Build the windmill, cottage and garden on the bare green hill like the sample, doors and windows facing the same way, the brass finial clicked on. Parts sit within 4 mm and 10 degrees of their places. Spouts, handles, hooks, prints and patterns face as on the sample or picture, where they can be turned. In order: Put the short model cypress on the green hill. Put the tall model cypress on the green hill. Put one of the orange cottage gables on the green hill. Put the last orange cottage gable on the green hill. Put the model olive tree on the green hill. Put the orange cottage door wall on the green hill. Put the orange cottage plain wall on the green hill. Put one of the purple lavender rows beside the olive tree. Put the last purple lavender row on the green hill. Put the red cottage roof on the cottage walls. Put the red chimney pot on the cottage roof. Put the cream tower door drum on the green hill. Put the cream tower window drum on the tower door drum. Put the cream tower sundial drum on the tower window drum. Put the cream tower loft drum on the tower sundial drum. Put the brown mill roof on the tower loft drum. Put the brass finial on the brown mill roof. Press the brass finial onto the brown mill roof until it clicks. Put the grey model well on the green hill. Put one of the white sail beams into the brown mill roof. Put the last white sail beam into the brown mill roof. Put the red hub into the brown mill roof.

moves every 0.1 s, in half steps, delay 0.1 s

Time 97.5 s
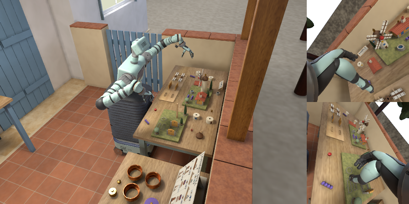C537 R478751584497600501591502542028t513520604i520561605m505560605e394736561 L573732733500600500404500529081t513510603i518411604m503410605e517721798

hold
Rt500498500m500501500
L497498503
hold
L497498503
hold
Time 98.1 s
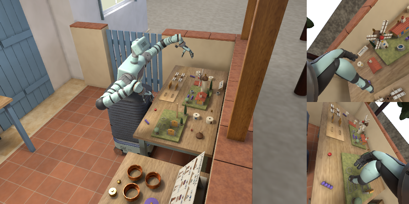C537 R478751584497600501591502542030t513518604i520561606m505560605e394737561 L572732733500600500404500529081t513510603i518411604m503410605e517721798

hold
R493486517
R484474536
R476462554
R473454567
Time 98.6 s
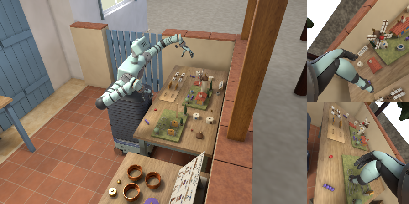C537 R476748590497600501591502542030t513518604i520561606m505560605e394735561 L572732733500600500404500529081t513510603i518411604m503410605e516721798

R470454570
R471456565
R478466552
R484476536
R491486519
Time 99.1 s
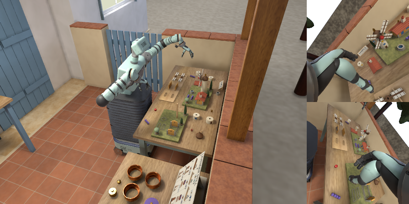C537 R470737606498600501591502542030t513518604i520561606m505560605e396728560 L572732733500600500404500529081t513510603i518411604m503410605e516721798

hold
hold
R497496500
L496494502
L489476509500494500500
